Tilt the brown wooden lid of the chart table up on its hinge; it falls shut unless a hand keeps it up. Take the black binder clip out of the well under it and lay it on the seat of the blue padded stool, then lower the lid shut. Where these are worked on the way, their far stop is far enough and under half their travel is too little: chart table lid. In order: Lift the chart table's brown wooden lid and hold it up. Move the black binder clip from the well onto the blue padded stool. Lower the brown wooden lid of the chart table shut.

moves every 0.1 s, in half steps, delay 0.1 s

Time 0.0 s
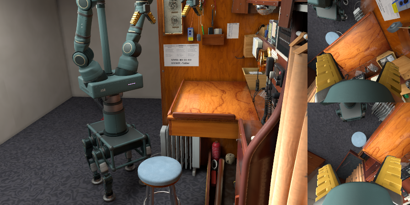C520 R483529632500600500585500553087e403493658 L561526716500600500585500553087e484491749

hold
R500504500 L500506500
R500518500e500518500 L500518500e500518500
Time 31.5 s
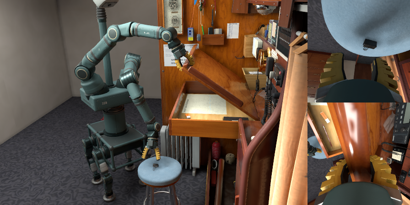C520 R540585611547588489585452480036e442540656 L480724605487582445597500476062e456608642

R497506499498500494500 L395490453518518498500
R489522502498500489500 L396498452517518497500
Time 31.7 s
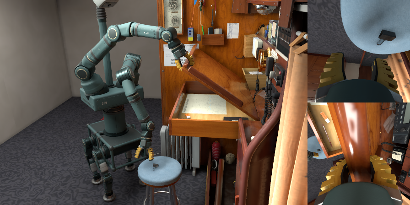C520 R540585611547587489585452480036e442540656 L469722601484585451595501470062e450603642

R475542506496500486500 L392506452517518497500
R468558506495500482500 L395510453518518498500
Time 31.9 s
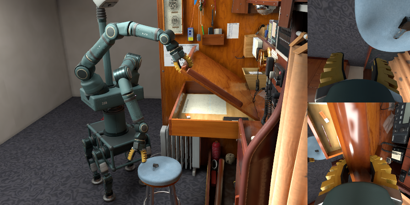C520 R537589612551585488583448481036e440537656 L458722596482589457593502464062e446601642

R465568508496500479500e473476495 L405512454515518498500e485520502
R463576509496500479500e457478473 L409512453513518499500e451538509
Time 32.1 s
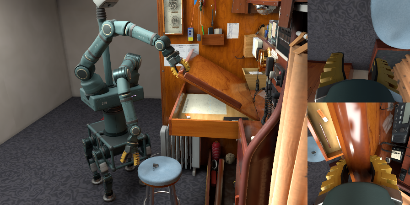C520 R533596613557581487579442482036e435533656 L448723591480591464591504458062e445602642

R465582508495500477500 L407516457515518498500e428558517
R465586508495500477500 L408516459515516498500e423570525
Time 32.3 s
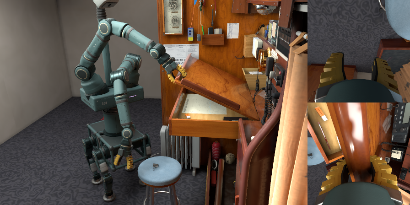C520 R529605614563576485574435483036e431531655 L438724586478593469588505453062e441605643

R467590507495500482500 L420518467512512497500e441572526
R469590508497500488500 L441512478511510498500
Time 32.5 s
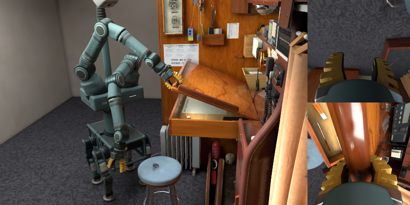C520 R525615615569570484569429484035e427531647 L429726582478594475585506448062e433612646

R471590506501500497500 L466506488
R469586508503500508500
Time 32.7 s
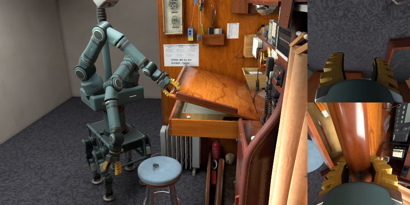C520 R522625615572567483565426485034e425535639 L423727580478595480583508445062e429619648

R471582506503500512500
R473582505503500512500 L500500500
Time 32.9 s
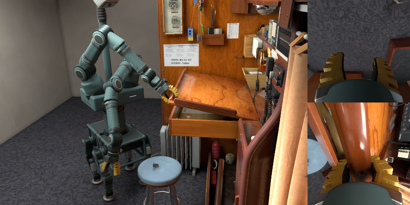C520 R520635616571569483567427484035e425540634 L423727580478595480583508445062e428620648

R479570504500500504500
R489558502500500496500
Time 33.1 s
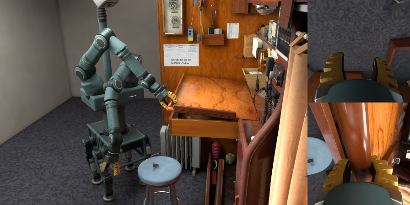C520 R517644616568572484570430484036e428544631 L423727579478595480583508445062e428620648

R492530503499500491500 L500498500
R494508502
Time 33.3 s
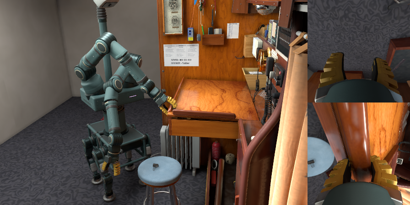C520 R517651617569570484569429484036e429550627 L423727579478595479583508445062e428620648

R496496500498500494500
R496500500498500494500
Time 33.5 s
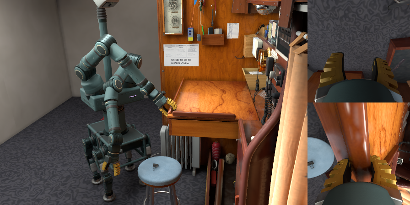C520 R517653617570570484568428484035e429552625 L423727579478595479583508445062e428620648

R496500500497500492500
R496500500497500492500
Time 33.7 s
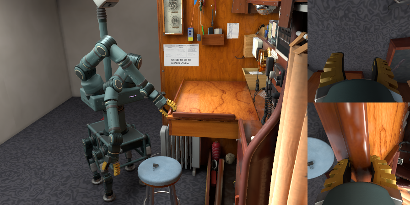C520 R516654617571569484567428484035e429554624 L423727579478595479583508445062e428620648

R496500500
hold
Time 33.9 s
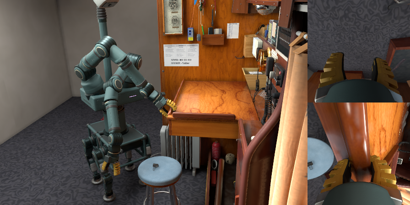C520 R516654617571568484567427485035e429554623 L423727579478595479583508445062e428620648

hold
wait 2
L497498499
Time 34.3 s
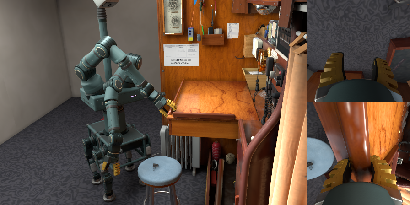C520 R516654617571568484567427485035e429554623 L423727579478595479583508445062e428620648

hold
hold
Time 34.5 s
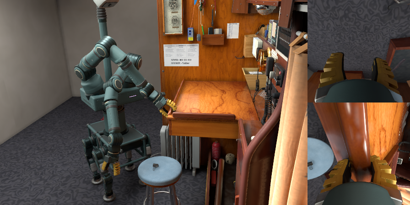C520 R516654617571568484567427485035e429554623 L423727579478595479583508445062e428620648

hold
R498492501500500500500
hold
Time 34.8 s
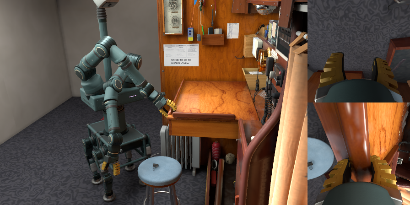C520 R516654617571568484567427485035e429554623 L423727579478595479583508445062e428620648

hold
hold
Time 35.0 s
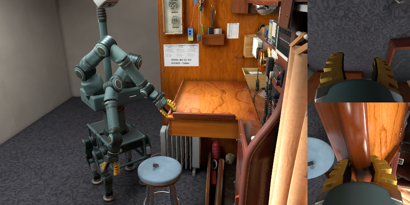C520 R516654617570569484568428484034e429554624 L423727579478595479583508445062e428620648

R497492502500500500500
hold
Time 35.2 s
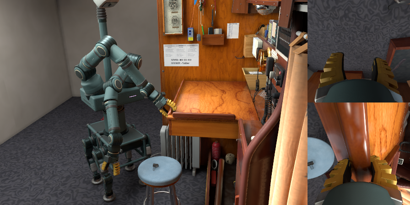C520 R516654617570569484568428484034e430554625 L423727579478595479583508445062e428620648

hold
hold
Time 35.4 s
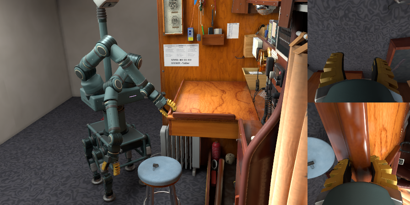C520 R516654617570570484568429484034e430554625 L423727579478595479583508445062e428620648

R500498500499500498540
R500498500499500498540
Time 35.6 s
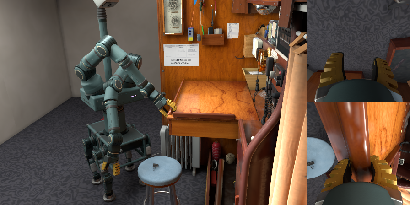C520 R516654617570570484568429484034e430554625 L423727579478595479583508445062e428620648

R498498501499500498540
R498502501499500498540
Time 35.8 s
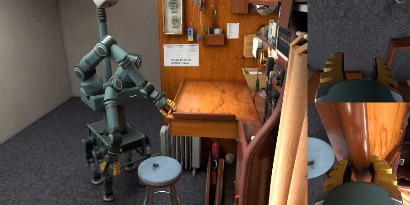C520 R517654617570570484568428484042e430554625 L422727579478595479583508445062e428620648

R498504501500500500520
hold
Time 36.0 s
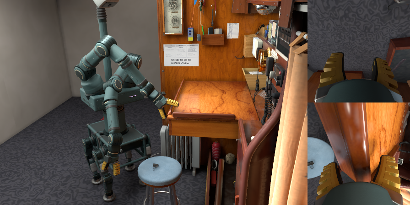C520 R516654617570569483568428485083e430554624 L422727579478595479583508445062e428620648

hold
R493494500501500497500
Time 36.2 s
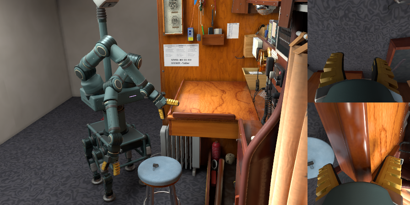C520 R516654617570569484568428485087e430554625 L422727579478595479583508445062e428620648

R485486502502500503500
R471464506503500517500
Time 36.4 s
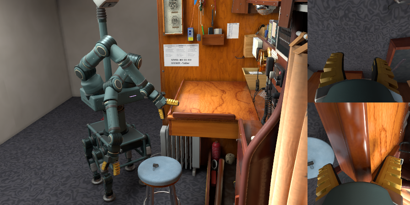C520 R516654617570569484567428485087e429554624 L422727579478595479583508445062e428620648

R463440512505500527500
R458420512505500527500
